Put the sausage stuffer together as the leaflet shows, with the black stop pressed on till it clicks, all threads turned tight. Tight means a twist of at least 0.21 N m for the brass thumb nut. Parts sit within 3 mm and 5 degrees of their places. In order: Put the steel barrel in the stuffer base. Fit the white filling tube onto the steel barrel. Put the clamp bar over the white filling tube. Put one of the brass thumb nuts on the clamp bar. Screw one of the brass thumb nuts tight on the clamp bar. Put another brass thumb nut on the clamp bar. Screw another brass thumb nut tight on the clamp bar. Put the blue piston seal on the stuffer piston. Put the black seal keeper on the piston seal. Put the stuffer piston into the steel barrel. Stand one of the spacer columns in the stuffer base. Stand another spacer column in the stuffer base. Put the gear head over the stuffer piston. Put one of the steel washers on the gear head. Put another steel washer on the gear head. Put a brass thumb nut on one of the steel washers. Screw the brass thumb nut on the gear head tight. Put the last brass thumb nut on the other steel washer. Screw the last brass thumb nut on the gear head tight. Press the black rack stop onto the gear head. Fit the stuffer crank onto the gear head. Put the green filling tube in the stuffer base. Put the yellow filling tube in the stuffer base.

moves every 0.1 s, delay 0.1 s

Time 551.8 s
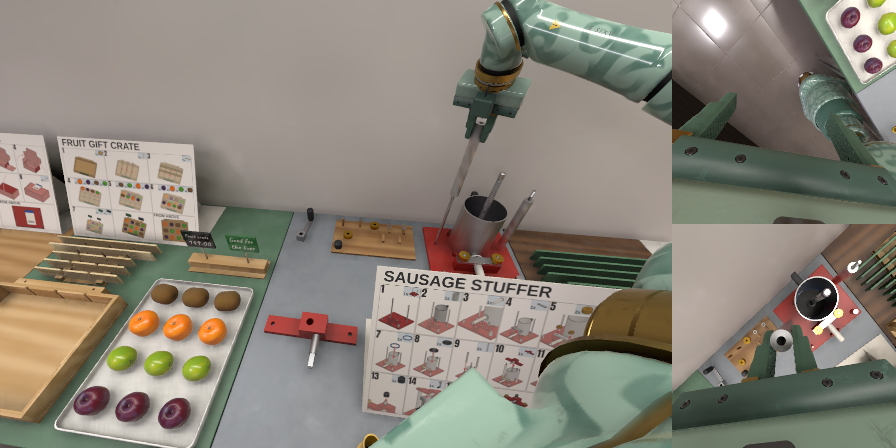C544 R574567386518594529581502442020e606527313 L371573230500600500587500549110e377542161

R500529499
R500539499
R500544499
R501545499
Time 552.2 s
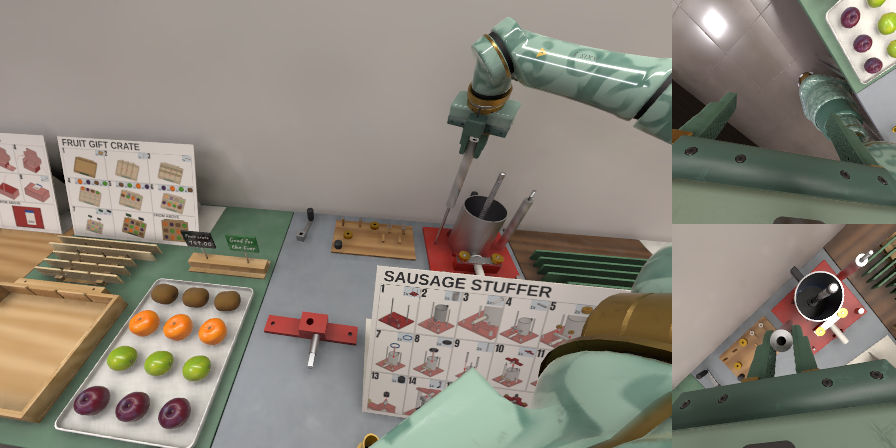C544 R574580386518594528581502441020e606532313 L371573230500600500587500549110e377542161

R501546499500499500500
R500545499
R500544499
R500539499
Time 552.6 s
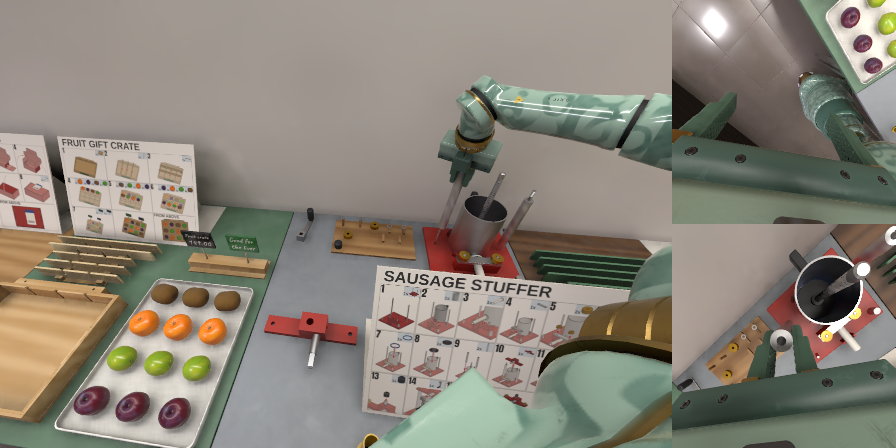C544 R574600386518594528581502442020e606536314 L371573230500600500587500549110e377542161

R500529499
R501519499
R501512499
R500508499
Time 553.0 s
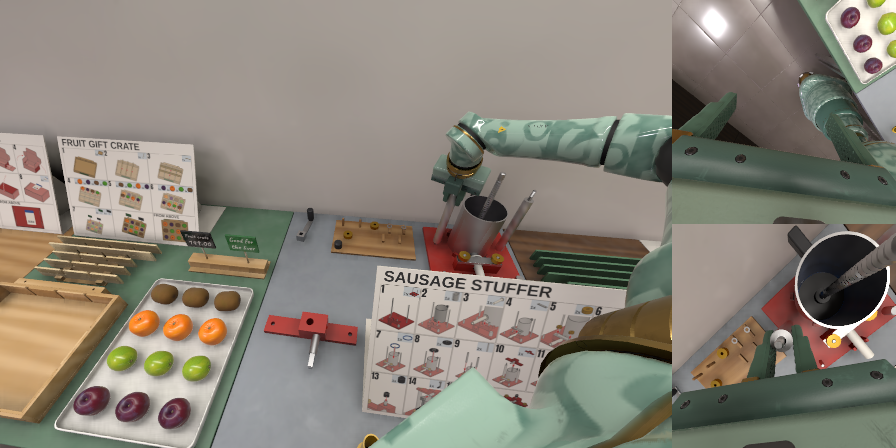C544 R574611386518594528581502442020e605538315 L371573230500600500587500549110e377542161

R500504499
hold
hold
R501500499499500500520
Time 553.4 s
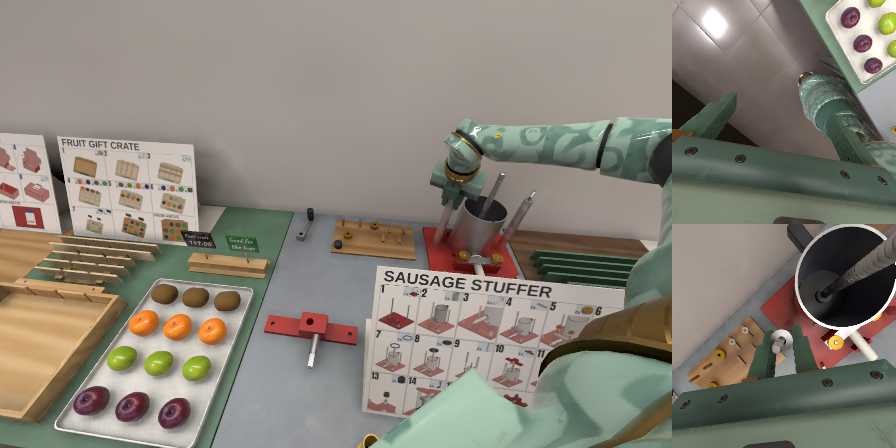C544 R574613386518594529581502442020e604538316 L371573230500600500587500549110e377542161

hold
hold
hold
R500497500
R500492500
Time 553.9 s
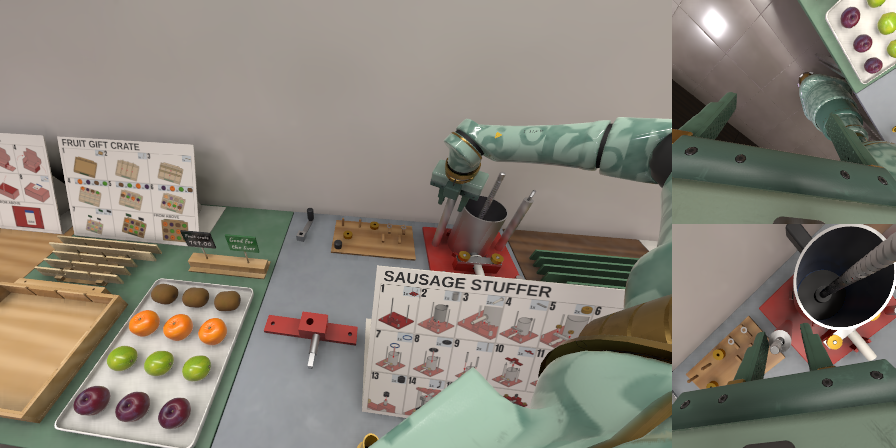C544 R574613386518594528581502442040e604538316 L371573230500600500587500549110e377542161

R500484500
R500472500
R499464499
R497461498
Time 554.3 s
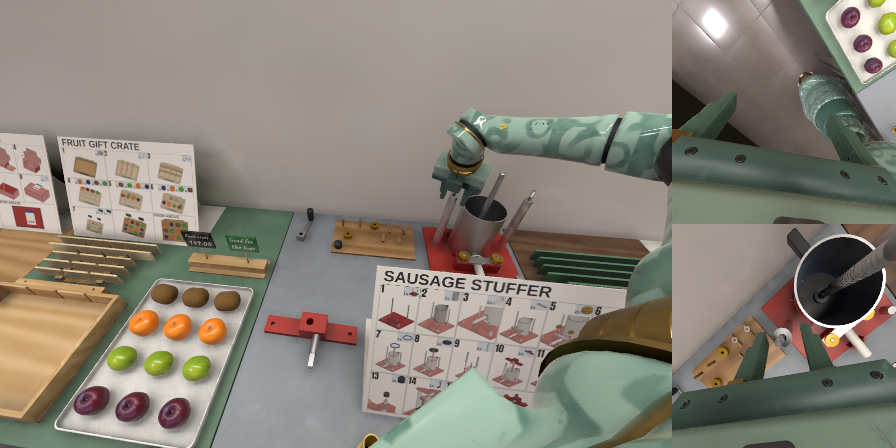C544 R574604386518594528581502442040e606536314 L371573230500600500587500549110e377542161

R491469493500499500540
R476490482499496500540
R461508472498494501540
R453515467497494501500e493498508
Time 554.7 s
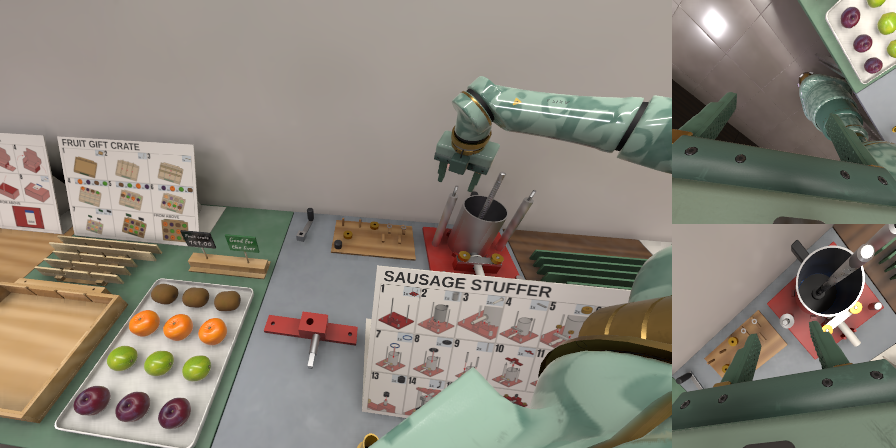C544 R567596381516595528584502445082e606535314 L371573230500600500587500549110e377542161

R450514466497494502500e488495512
R448513466498494502500e483495516
R447512466498494502500e478495518
R447513467497494502500e473496520
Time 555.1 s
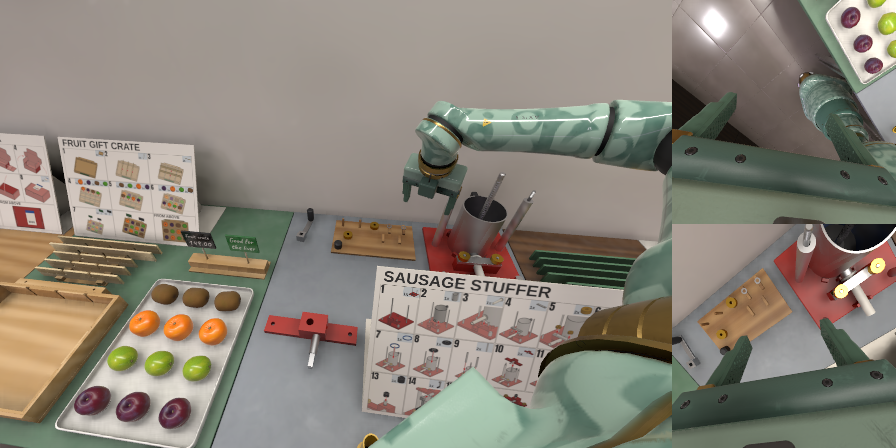C544 R546601367512596527588502452085e599534320 L371574230500600500587500549110e377543161

R447513468497493502500
R447515468497493502500
R447517468497493502500
R448520468497493502500
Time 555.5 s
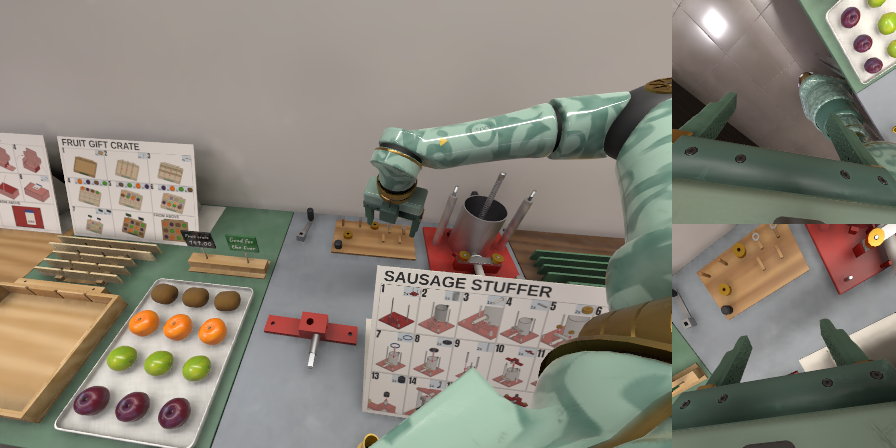C544 R524607354509597524592502461085e585533329 L371573230500600500587500549110e377542161

R450523467497493502500
R452526466496492502500e454511515
R454528465496491502500
R457531464496492502500
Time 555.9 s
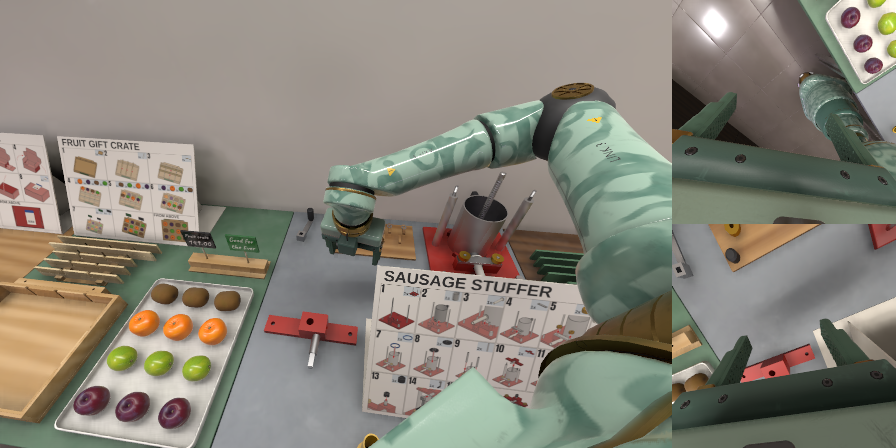C544 R504617340505598520596501471085e565538335 L371573230500600500587500549110e377542161

R461532463496492502500
R466529466497492502500
R474524471498494501500
R482518479498496501500
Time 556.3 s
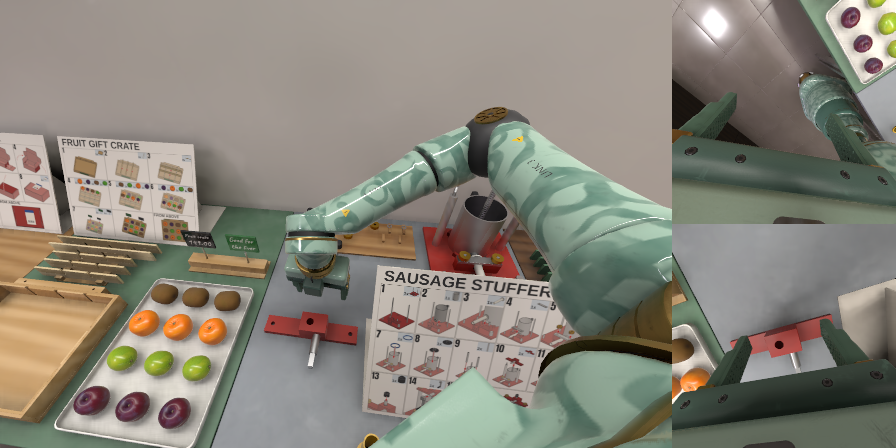C544 R488629326502599516598501481085e549548336 L371573230500600500587500549110e377542161

R490511487498497501500
R496504494
R499501498
R500500500
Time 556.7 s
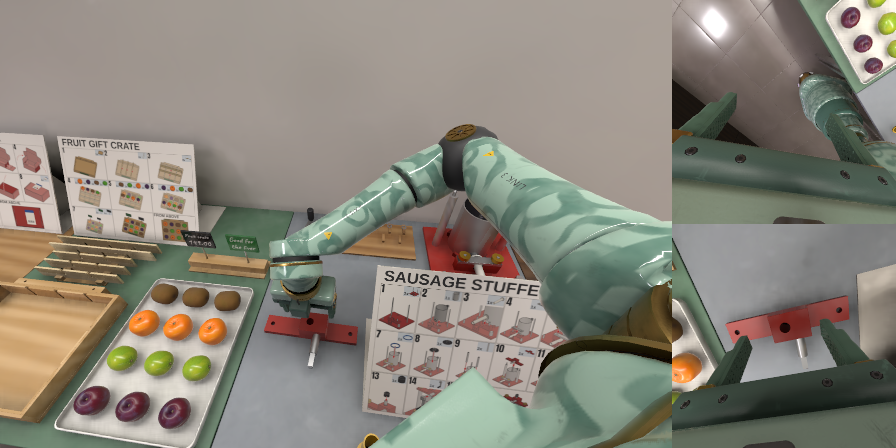C544 R485633322501599515599501485085e546550336 L371573230500600500587500549110e377542161

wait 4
R501500500
hold
hold
hold
Re494489501
